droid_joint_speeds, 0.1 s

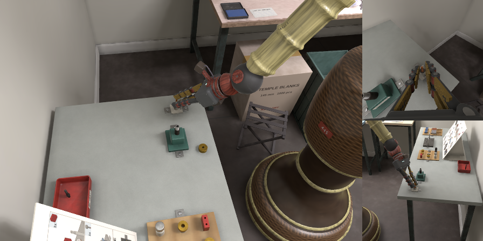R joints 12 0 88 60 -105 26 -45, 633 -242 45, 47 -52 -71, -75 -66 -1, 17. Torso joints 254. Camera 869 345 748, -24 -57 -79, -94 34 4

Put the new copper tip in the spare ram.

[0.00, 0.03, -0.04, 0.01, 0.04, 0.00, -0.03, 0.87, 0.000]
